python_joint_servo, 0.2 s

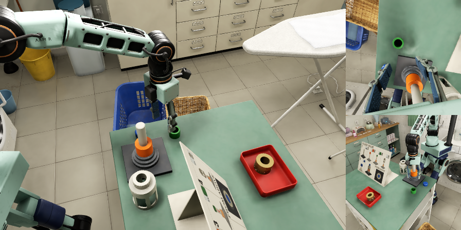R joints -38 40 -12 78 9 64 -17, 530 295 977, -1 0 -100, 66 -75 -1, 70. Torso joints 354. Camera 588 -320 1652, -3 69 -73, 100 2 -2
arm.servo_j([-0.660, 0.698, -0.207, 1.353, 0.154, 1.114, -0.297])
arm.gripper.move(0.070)
torso.move(0.354)

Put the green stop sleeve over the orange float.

arm.servo_j([-0.661, 0.801, -0.201, 1.247, 0.169, 1.109, -0.379])
torso.move(0.353)
